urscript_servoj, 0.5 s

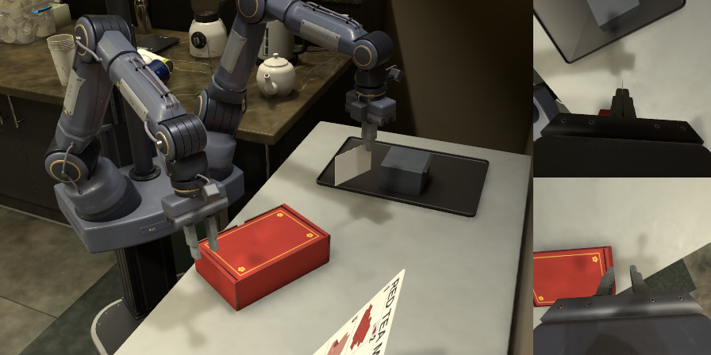R joints -51 42 -52 84 12 60 0, 533 -108 152, 17 1 -99, 5 -100 0, 28. L joints -18 23 -37 76 -8 78 77, 485 355 205, 1 4 -100, 100 2 1, 0. Torso joints 448. Base. Camera 1287 -464 796, -71 48 -51, 57 82 -3
servoj([-0.8949, 0.7277, -0.9032, 1.4663, 0.2162, 1.0544, -0.0015]) # right
rq_move(190) # right
servoj([-0.3187, 0.4030, -0.6389, 1.3344, -0.1371, 1.3650, 1.3428]) # left
rq_move(255) # left
set_torso([0.448])
set_base([0.000, 0.000, 0.0000])

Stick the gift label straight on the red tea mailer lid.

servoj([-0.8950, 0.7272, -0.9032, 1.4670, 0.2163, 1.0531, -0.0017]) # right
servoj([-0.6111, 0.4149, -0.6907, 1.4799, -0.0023, 1.3659, 2.2781]) # left
set_base([0.000, 0.000, -0.0001])
